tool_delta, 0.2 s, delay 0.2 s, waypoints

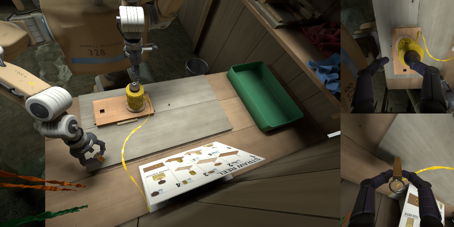R -186 665 137, 20 97 -13, 54 0 84, 13, tips 0 -15 146, 0 15 146. L -68 522 460, 0 100 0, 33 0 -94, 35, tips 0 25 145, 0 -27 146. Base. Camera 1558, 14 87 47, 99 -16 0

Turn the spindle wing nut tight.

R500500500500501500487t500522489i500469483 L497529500504501500502t500502501i500499500 B500500500
